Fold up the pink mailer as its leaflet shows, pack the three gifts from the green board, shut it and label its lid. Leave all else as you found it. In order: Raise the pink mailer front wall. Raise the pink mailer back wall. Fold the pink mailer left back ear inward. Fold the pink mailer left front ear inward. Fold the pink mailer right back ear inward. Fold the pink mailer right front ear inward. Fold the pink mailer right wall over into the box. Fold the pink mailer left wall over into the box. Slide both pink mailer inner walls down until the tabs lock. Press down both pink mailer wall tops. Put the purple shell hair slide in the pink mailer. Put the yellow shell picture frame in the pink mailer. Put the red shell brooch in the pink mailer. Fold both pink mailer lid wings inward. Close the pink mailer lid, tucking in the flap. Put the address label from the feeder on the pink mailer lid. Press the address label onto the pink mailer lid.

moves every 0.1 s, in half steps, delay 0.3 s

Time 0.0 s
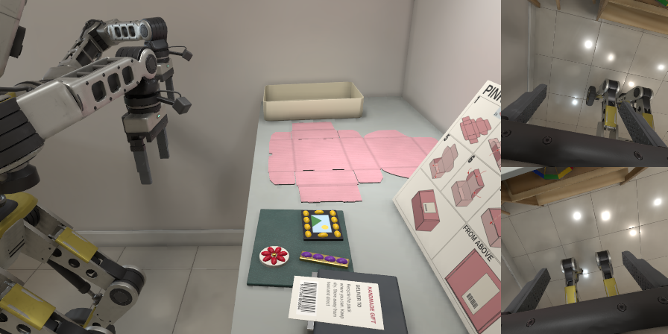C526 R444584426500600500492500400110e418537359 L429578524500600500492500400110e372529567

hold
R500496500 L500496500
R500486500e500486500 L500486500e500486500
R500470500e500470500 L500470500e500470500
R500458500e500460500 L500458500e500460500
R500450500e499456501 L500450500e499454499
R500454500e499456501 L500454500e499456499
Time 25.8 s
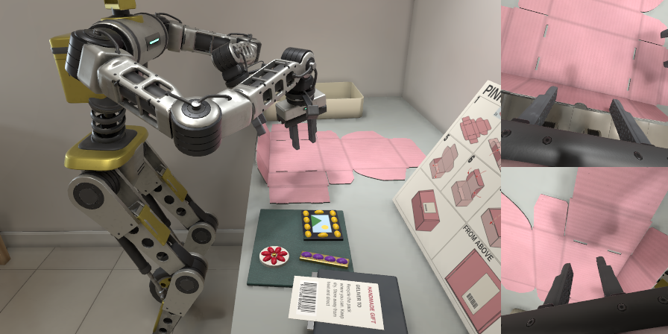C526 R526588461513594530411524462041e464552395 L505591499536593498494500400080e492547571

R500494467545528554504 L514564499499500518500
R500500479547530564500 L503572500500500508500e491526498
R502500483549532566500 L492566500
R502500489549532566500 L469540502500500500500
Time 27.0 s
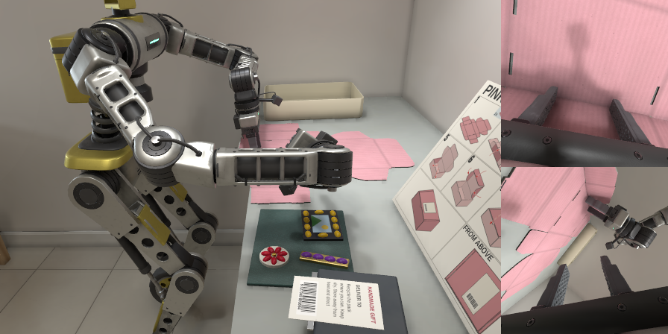C526 R525585445496511599434425505049e456567397 L492610500514599499494500400080e488558572

L489518501
L500522500
L501522501
L504522501
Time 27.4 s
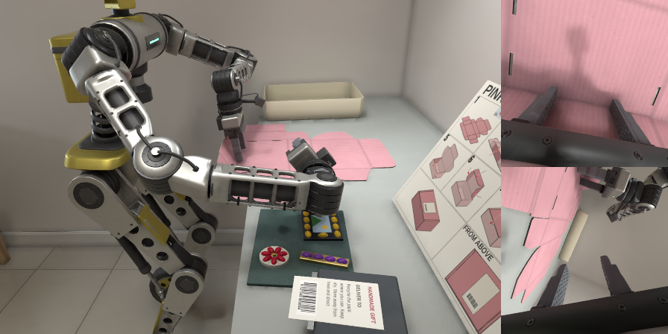C526 R525585445498506600439421504049e455568398 L485611500514599499494500400080e487560572

L507522501
L506514500
hold
hold
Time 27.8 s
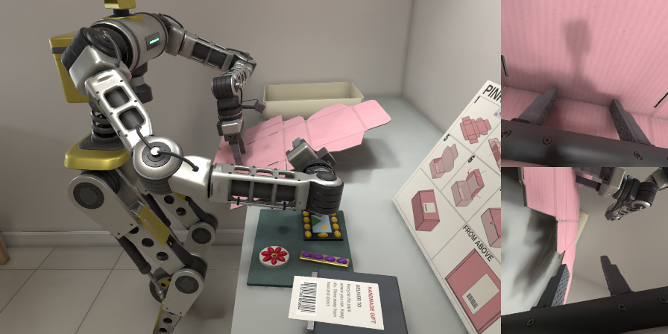C526 R525585445498506600439421504049e455568398 L485616500514599499494500400080e486562572

hold
hold
R499502540496494499494
R497504581491488498485e513502512
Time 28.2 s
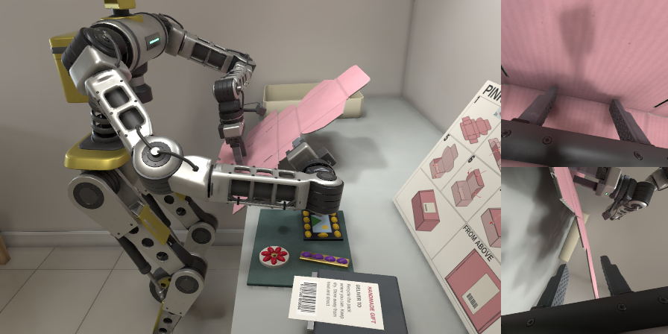C526 R525585445498507600439421504049e455568398 L485617500514599499494500400080e486562572

R499504594490486499500
R500504584489486501493
R499504569489486501500
R497504557492490500495
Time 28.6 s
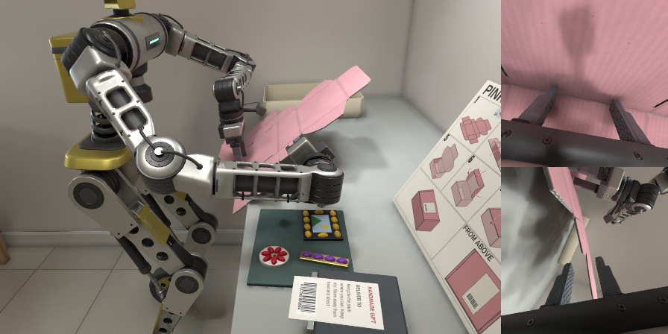C526 R524586459491512599438422503034e458569401 L485617500514599499494500400080e486562572

R495506544493494502500
R495506533494494500500
R497506519
hold
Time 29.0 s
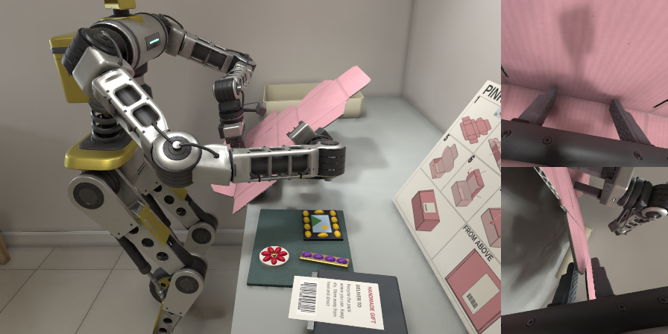C526 R524587471483518597438422503022e463569405 L485617500514599499494500400080e486562572

hold
R501500499500500500478
hold
R500500500
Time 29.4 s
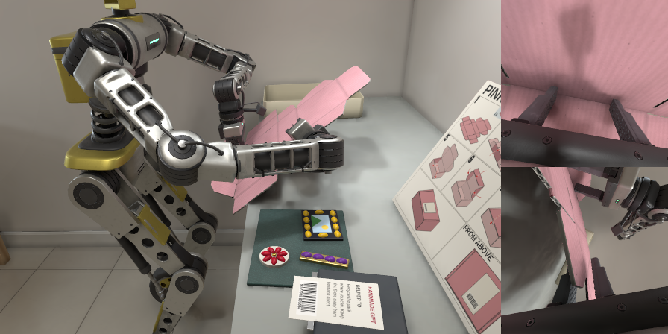C526 R523588474481520596438422504022e463569406 L485617500514599499494500400080e486562572

hold
hold
hold
L494458500500500500480
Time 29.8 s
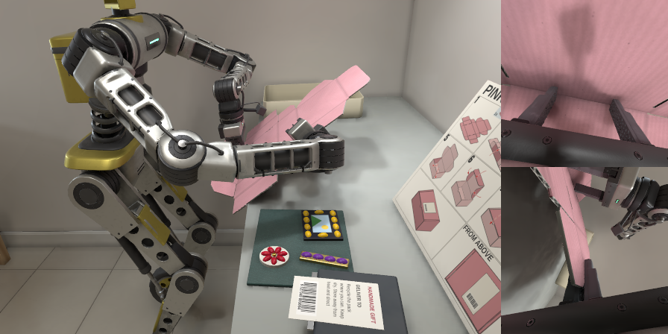C526 R523588474481520596438422504003e463569407 L485617500514599499494500400080e486562572

R500502500500500497500 L490416502500500500465
R504506498499500483500 L491396513496500502500
R507510498500502467500 L494396527492500503488e512454535
R507514498498502460500 L499404545490502505500e507434558
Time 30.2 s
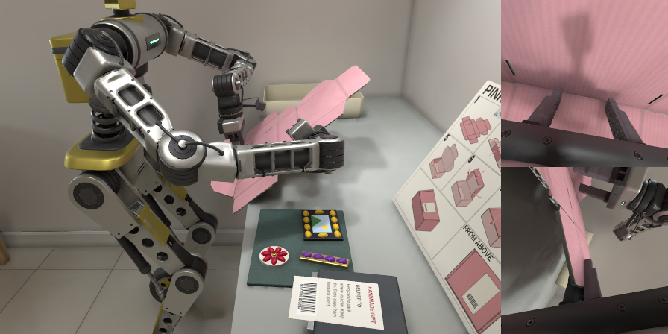C526 R523588474481520596437422504003e463569407 L484608500514599499494500400045e488559572

R504516498498502458500 L501418558490502505490e497430578
R500520497496502456500 L506446565486500501500e474456595
R496522499496500456500 L513472566481500497491
R492522500496500456500 L525488568478502494500
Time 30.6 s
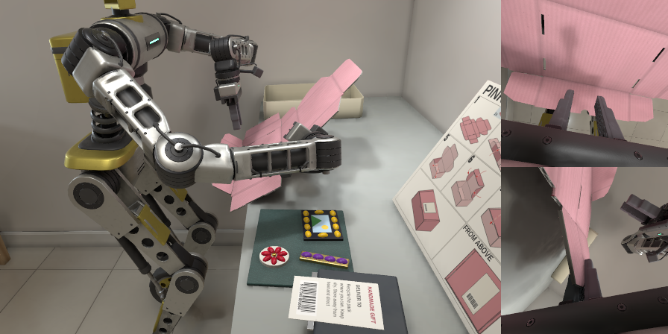C526 R524590474487525596420440504003e461570405 L484587509511599492494492400023e489546584

R487522499496500456500 L539492573477502493494
R484518499496500456500 L552494580476500491500
R483516498497500459500 L562496583476500491494
R489510498499500475500 L574498588476500491500
